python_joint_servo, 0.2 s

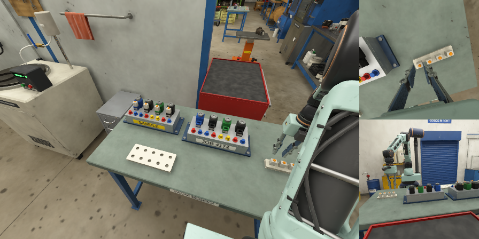R joints -1 27 -26 106 15 51 -25, 470 -160 106, 0 0 -100, -13 -99 0, 27. Torso joints 400. Base. Head 17 44. Camera -2 158 641, 69 21 -69, 29 -96 0
arm.servo_j([-0.015, 0.465, -0.455, 1.854, 0.261, 0.882, -0.435])
arm.gripper.move(0.027)
torso.move(0.400)
base.move(0.000, 0.000, 0.000)
head.move(0.292, 0.763)

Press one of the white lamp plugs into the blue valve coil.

arm.servo_j([0.016, 0.486, -0.421, 1.877, 0.260, 0.830, -0.548])
